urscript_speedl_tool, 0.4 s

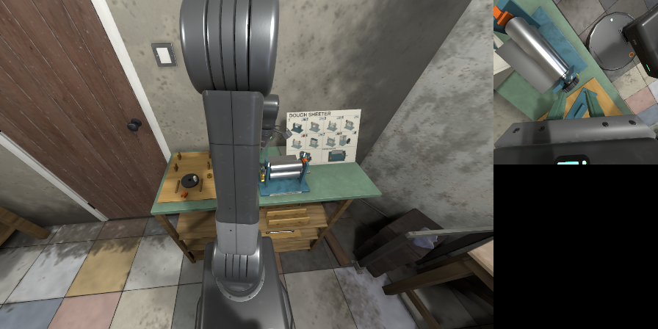R 70 471 527, 0 100 -2, -48 -2 -87, 38. Base. Head -5 44. Camera 684, 0 70 71, 100 0 0

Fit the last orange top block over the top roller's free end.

speedl(in_tool([-0.114, 0.090, 0.043, 0.01, 0.01, -0.69]), a=5)
rq_move(168)
set_base([0.000, 0.000, 0.000])
set_head([0.00, 0.00])
